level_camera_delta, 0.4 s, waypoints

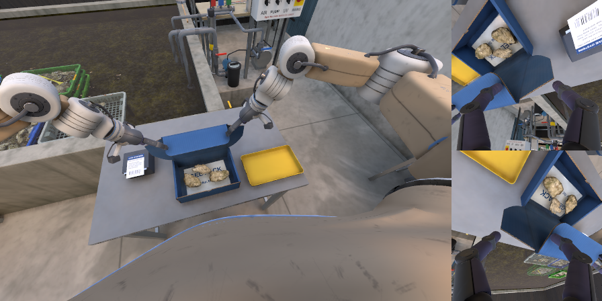R 44 464 392, -36 92 15, -67 -14 -73, 87, tips 0 -54 146, 0 50 147. L -265 465 309, 24 92 31, -94 14 30, 88, tips 0 53 146, 0 -51 146. Base. Camera 720, 0 85 52, 100 0 0

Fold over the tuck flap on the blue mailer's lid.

R495515500472486507500t500500500i500500500 L505513503478514479502t500500500i500498500 B500500500
